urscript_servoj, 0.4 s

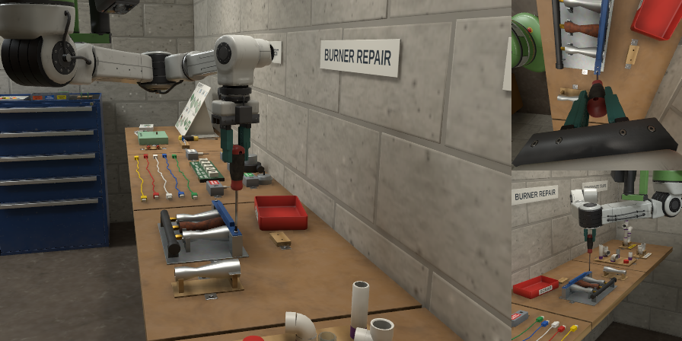R joints -55 83 83 114 -87 -99 14, 721 -14 241, -1 -1 -100, 96 30 -1, 31. Torso joints 475. Base. Camera 476 -1125 481, 25 94 -23, 97 -25 1
servoj([-0.9513, 1.4472, 1.4498, 1.9831, -1.5123, -1.7287, 0.2507])
rq_move(171)
set_torso([0.475])
set_base([0.000, 0.000, 0.0000])

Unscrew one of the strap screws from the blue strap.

servoj([-0.9469, 1.4383, 1.4499, 1.9910, -1.4968, -1.7318, -0.7361])
rq_move(254)
